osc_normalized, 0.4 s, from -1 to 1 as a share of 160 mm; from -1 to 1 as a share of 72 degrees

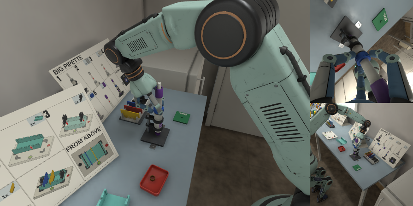R 381 -266 153, -45 -9 -89, -87 -18 46, 39, tips 0 -24 144, 25 15 147, -25 13 147. Camera 246 235 574, 22 -77 -61, -96 -28 1

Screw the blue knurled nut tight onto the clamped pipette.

[-0.018, 0.015, 0.001, 0.001, 0.000, 0.582, 0.24, 0.000, -0.045, 0.013, 0.028, 0.009, 0.001, -0.035, 0.023, 0.001]
